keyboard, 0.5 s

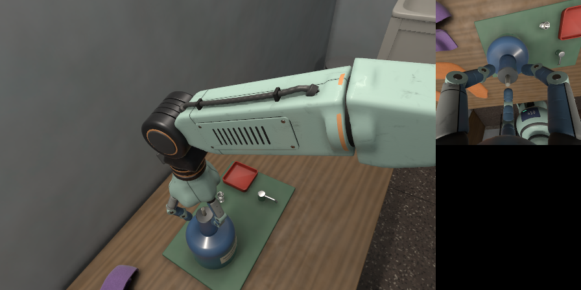R -91 510 288, 0 100 0, 96 0 28, 50, tips 0 -33 146, 29 16 146, -29 16 146. Camera 706, -9 73 68, 99 12 0

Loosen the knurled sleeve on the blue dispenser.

> f21
